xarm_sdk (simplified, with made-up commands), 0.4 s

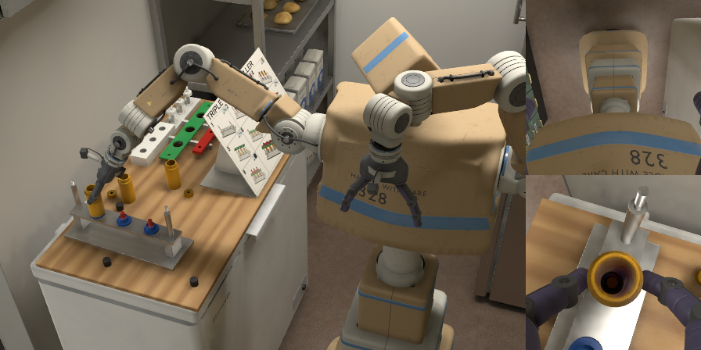R 148 -829 163, 13 -54 -84, -97 -25 1, 36, tips 0 -25 146, 0 27 146. L 284 -10 434, 0 0 -100, 0 -100 0, 126, tips 0 75 146, 0 -74 147. Base. Camera 1335 195 1390, -72 -31 -63, -36 93 -5
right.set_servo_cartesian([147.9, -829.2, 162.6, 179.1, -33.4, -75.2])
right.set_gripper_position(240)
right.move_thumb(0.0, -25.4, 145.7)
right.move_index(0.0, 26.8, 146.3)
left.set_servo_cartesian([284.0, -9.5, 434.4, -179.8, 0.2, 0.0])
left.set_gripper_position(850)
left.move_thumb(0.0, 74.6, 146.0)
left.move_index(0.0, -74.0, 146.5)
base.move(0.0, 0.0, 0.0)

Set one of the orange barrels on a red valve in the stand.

right.set_servo_cartesian([148.1, -828.3, 161.9, 179.1, -33.3, -75.1])
right.set_gripper_position(268)
right.move_thumb(0.0, -28.7, 145.7)
right.move_index(0.0, 30.2, 146.4)
left.set_servo_cartesian([284.0, -9.4, 434.4, -179.9, 0.2, 0.0])
